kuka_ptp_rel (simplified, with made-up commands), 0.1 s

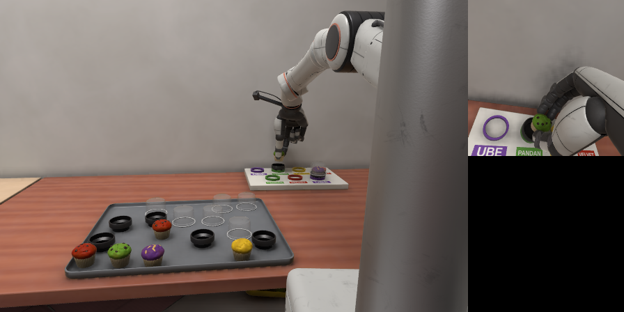R joints -7 61 44 -26 42 24, 944 108 894, 7 12 -99, 96 -27 4, 29, tips 21 41 176, 33 92 178, 9 91 177, -14 59 84, -30 57 76. Torso joints 491. Base. Camera -215 249 1143, 97 2 -22, 3 -100 0

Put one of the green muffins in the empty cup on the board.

PTP_REL {A1 0.05, A2 0.13, A3 -0.13, A4 0.08, A5 0.00, A6 -0.11}
GRIP(14.5)
